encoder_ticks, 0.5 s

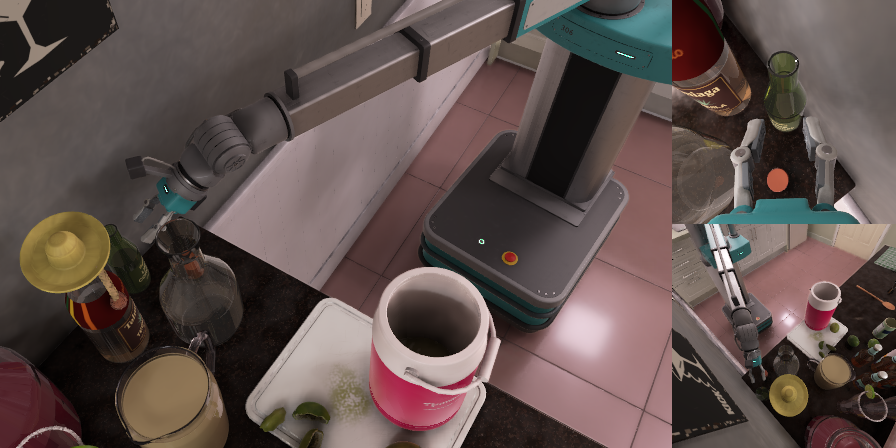R joints 17 186 238 -12 -39 14, 1052 -332 142, 71 -35 -62, -44 -90 1, 33. Torso joints 683. Camera 1318 287 980, -45 -37 -82, -62 79 -1
2241,186,238,1914,1603,2209,33,683

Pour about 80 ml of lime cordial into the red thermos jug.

2245,202,253,1916,1613,2206,33,684
